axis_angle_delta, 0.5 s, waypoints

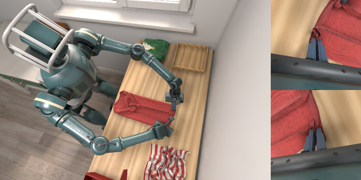R 612 -86 19, 13 40 -91, 96 -29 0, 6. L 633 45 19, 9 -42 -90, -99 -14 -4, 3. Base. Camera 628 -311 1045, -25 37 -89, 94 29 -14

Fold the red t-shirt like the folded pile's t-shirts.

right position: 2.3 -0.1 1.9; rotation: -0.08 -0.83 0.55 10.0; gripper: 0.1
left position: 2.2 -0.1 2.2; rotation: 0.10 -0.98 -0.17 9.2; gripper: 0.1
base: 0.0 0.0 0.0
